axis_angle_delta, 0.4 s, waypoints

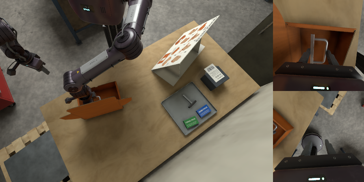R 433 -277 1071, 0 0 -100, -18 -98 0, 45. L 537 -4 943, 0 1 -100, -90 -43 0, 55. Base. Camera 713 288 1786, -32 -4 -95, -15 99 1

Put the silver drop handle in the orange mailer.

right position: 0.0 0.1 0.0
left position: 0.2 0.2 -4.4; rotation: -0.08 -0.99 -0.13 0.6; gripper: 6.6
base: 0.0 0.0 0.0
